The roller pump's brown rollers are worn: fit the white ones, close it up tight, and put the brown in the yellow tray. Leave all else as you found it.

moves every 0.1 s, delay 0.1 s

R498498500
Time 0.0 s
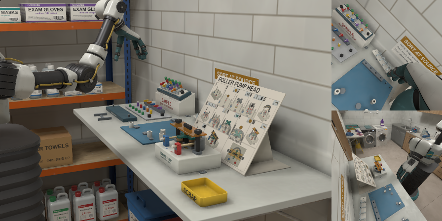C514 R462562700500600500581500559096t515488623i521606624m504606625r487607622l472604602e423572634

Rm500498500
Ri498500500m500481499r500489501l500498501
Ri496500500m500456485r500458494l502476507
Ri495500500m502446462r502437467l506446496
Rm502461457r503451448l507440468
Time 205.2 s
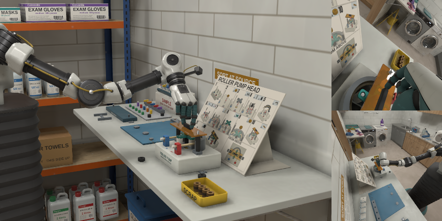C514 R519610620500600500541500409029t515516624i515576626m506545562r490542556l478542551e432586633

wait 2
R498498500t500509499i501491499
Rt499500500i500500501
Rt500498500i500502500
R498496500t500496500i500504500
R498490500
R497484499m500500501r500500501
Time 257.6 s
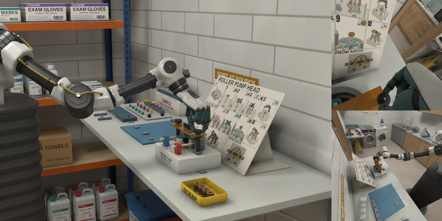C514 R527611603501600500586500449008t512531624i515564625m507544564r490541557l479541552e427587607

R496497499499509501500
R497497500500500500500m500501499r500502499
hold
R497497499t510533486
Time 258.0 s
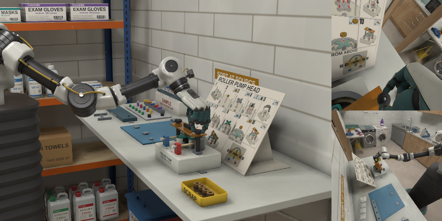C514 R527611603501600501582500443009t512531624i516564625m507545563r490543556l478541551e428587611

hold
hold
R498498500
Rt510533485i506466484
hold
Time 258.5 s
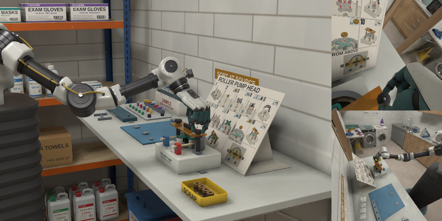C514 R527611603501600501582500443009t512531624i516564625m507545562r490543556l478541551e428587610

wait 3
Rt511533485
hold
hold
Rt507521492i503478492
Rt501504499i500496499
R497497500t500498500i500502500
Rt500497500i500504500
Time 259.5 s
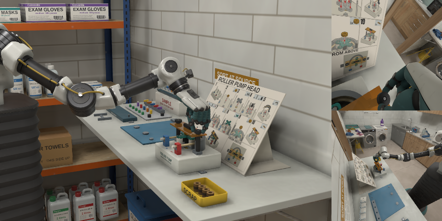C514 R527611603501600501583500444011t513530624i517564626m507545562r490543556l478541551e428586610

Rt501492500i500507500m500499502r500499501l500499501
R498497500t502486500i499513499m500498506r500499502l501498503
Rt502490500i499509499m500498507r500498506l501498505
Ri499504500m500499507r500499504
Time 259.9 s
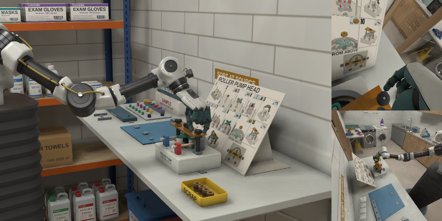C514 R526610603500600501582500443023t514521624i516573626m507544565r490542557l478540552e428586610

Ri499499500m499500506r500497504
Rr500498504l500500502
R498494501
R498485501l500500502
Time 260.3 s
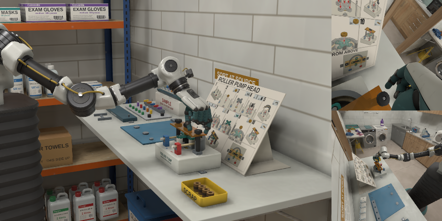C514 R527610603500600501582500443029t515516624i515577625m506543573r490539563l479539556e428586610

R497472501r500501501
R493458501r500501501l501500502
R487449503r500501501
R479445506
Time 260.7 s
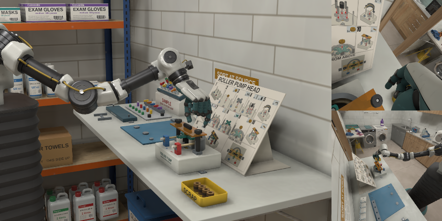C514 R526603603501600501582500443029t515516624i515577625m506543574r490540565l478539558e430583610

R475452508
R474469508499499501500
R480487506
R489496503500500501500
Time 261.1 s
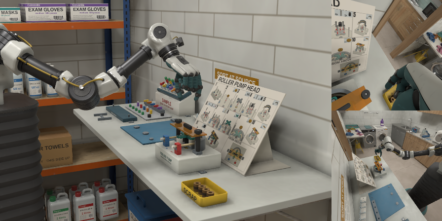C514 R517582606501600500582499443029t515516624i515577625m506543574r490540566l479539559e431580607

hold
hold
hold
hold
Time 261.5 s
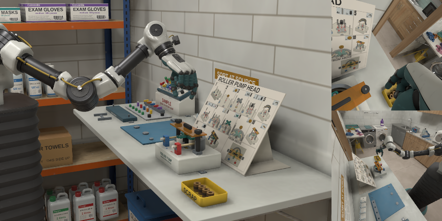C514 R515582607500600500582500443029t515516624i515577625m506543574r490540566l479539559e430580606

hold
hold
hold
hold
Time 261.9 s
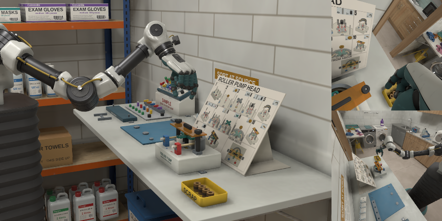C514 R515582607500600500582500443029t515516624i515577625m506543574r490540566l479539559e430580606

hold
hold
hold
hold
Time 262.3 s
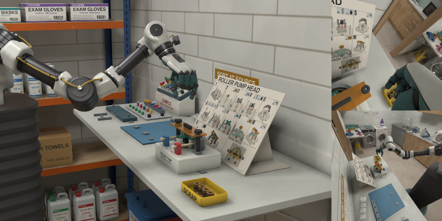C514 R515582607500600500582500443029t515516624i515577625m506543574r490540566l479539559e430580606

done
